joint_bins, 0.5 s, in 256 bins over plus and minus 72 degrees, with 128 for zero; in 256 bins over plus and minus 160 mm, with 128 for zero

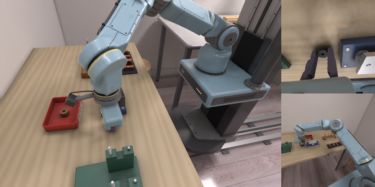R joints -5 63 55 70 -75 84 -150, 609 324 17, 1 0 -100, 10 -99 0, 25. Torso joints 411. Base. Camera 609 643 384, -20 -74 -64, -97 23 4

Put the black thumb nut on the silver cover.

128 124 128 126 130 132 124 51 128 128 128 128
